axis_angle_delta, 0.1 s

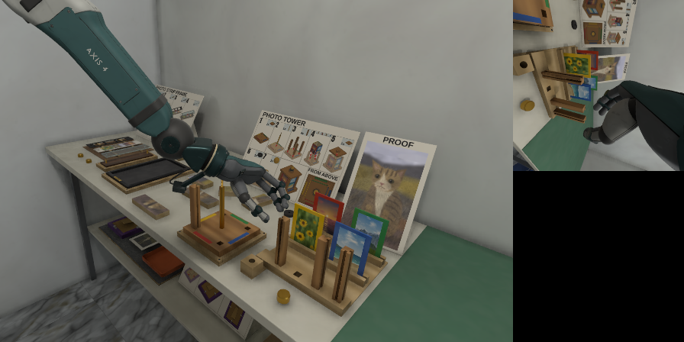R -58 -664 215, -60 -48 -64, 60 -80 4, 39, tips 15 20 124, 21 74 125, 4 74 126. Base. Camera -586 -477 535, 89 -25 -39, -25 -97 5

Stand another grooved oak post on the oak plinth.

position: 0.1 0.0 0.0; rotation: 0.07 0.99 -0.12 0.1; gripper: 3.9; thumb: 0.0 0.0 0.0; index: 0.0 0.0 0.0; middle: 0.0 0.0 0.0
base: -2.8 0.0 0.4
